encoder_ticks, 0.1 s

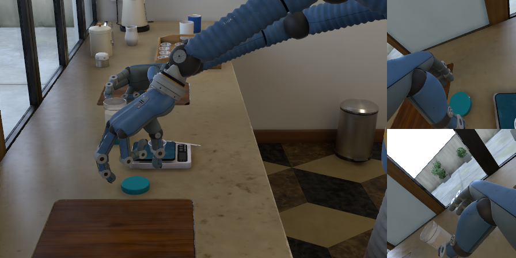R joints 67 38 94 47 8 -25 -31, 985 -299 116, 30 92 -26, 95 -31 0, 106, tips 26 9 198, 42 141 200, 11 141 199, -18 65 107. L joints 108 -25 -18 55 -7 -28 57, 936 130 69, 0 0 -100, -89 -46 0, 113, tips 26 -5 198, 42 -144 200, 11 -144 200, -19 -65 107. Torso joints 340. Camera 804 1406 717, -2 -92 -39, -100 2 0
2815,2486,3121,2586,2136,1767,1697,106,26,9,198,42,141,200,11,141,199,-18,65,107,3281,1768,1843,2673,1969,1730,2694,113,26,-5,198,42,-144,200,11,-144,200,-19,-65,107,340

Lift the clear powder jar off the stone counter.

2792,2448,3144,2562,2149,1784,1667,106,27,9,198,42,141,200,11,141,199,-18,65,106,3271,1770,1849,2650,1940,1696,2738,113,27,-5,198,41,-144,199,11,-144,200,-18,-65,106,339
